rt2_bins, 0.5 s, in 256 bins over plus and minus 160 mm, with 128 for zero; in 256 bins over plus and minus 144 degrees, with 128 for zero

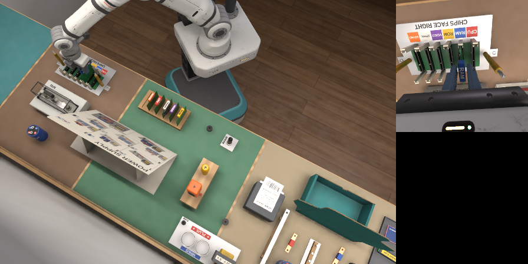R -13 -591 916, 0 -1 -100, 80 59 0, 19. Base. Camera 797 -416 2080, -28 13 -95, 41 91 0

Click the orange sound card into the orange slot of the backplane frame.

0 129 129 145 128 128 128 207 128 128 128
